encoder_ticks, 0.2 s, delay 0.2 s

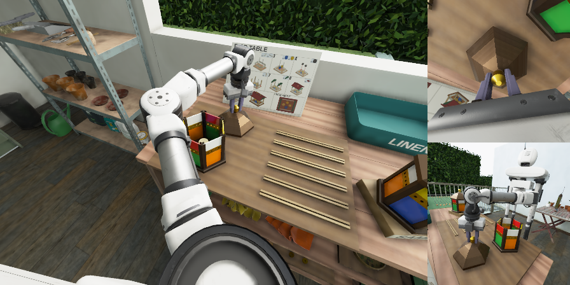R joints -38 98 92 71 82 91 117, 865 29 106, 0 0 -100, -51 86 0, 27. Torso joints 637. Base. Camera 247 14 576, 65 12 -75, 18 -98 0
1614,3167,3095,2853,2978,3082,3380,27,637,0,0,2048

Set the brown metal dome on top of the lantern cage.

1619,3224,3054,2825,2939,3145,3425,0,637,0,0,2048
